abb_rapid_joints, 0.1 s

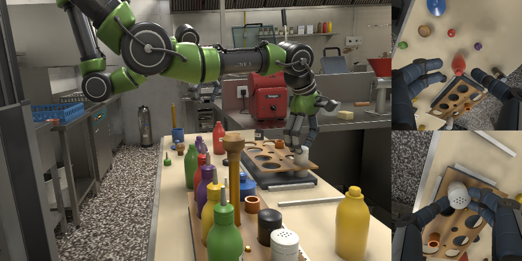R joints -8 36 56 12 -59 156, 711 -116 1013, -8 -7 -99, -87 -48 11, 25, tips 0 -18 142, 12 24 146, -12 22 146. L joints -5 3 119 -22 -88 -150, 507 223 1107, 0 0 -100, 86 51 0, 42, tips 0 30 136, 12 -29 137, -12 -28 137. Torso joints 813. Base. Camera 367 -790 1238, 9 97 -23, 99 -11 -5
T_ROB_R: MoveAbsJ [-8.3,35.6,55.9,12.0,-59.4,156.0], vmax, fine, tool0;
T_ROB_R: g_MoveTo 24.7;
T_ROB_R: Set_thumb [0.0,-18.4,141.9];
T_ROB_R: Set_index [11.5,24.4,146.3];
T_ROB_R: Set_middle [-11.5,22.4,145.7];
T_ROB_L: MoveAbsJ [-5.3,2.6,119.3,-22.0,-87.9,-150.0], vmax, fine, tool0;
T_ROB_L: g_MoveTo 41.6;
T_ROB_L: Set_thumb [0.0,30.2,136.3];
T_ROB_L: Set_index [11.5,-28.6,137.4];
T_ROB_L: Set_middle [-11.5,-28.4,137.1];
Set_torso [813.5];
Set_base [0.0,0.0,0.0];

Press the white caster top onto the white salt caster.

T_ROB_R: MoveAbsJ [-8.3,35.6,55.6,12.1,-59.2,156.0], vmax, fine, tool0;
T_ROB_R: g_MoveTo 9.9;
T_ROB_R: Set_thumb [0.0,13.6,123.9];
T_ROB_R: Set_index [11.5,-8.6,131.4];
T_ROB_R: Set_middle [-11.5,-9.2,131.7];
T_ROB_L: MoveAbsJ [-5.3,2.7,119.3,-22.0,-87.9,-150.0], vmax, fine, tool0;
T_ROB_L: g_MoveTo 116.5;
T_ROB_L: Set_thumb [0.0,72.1,146.0];
T_ROB_L: Set_index [11.5,-67.1,147.6];
T_ROB_L: Set_middle [-11.5,-67.8,147.4];
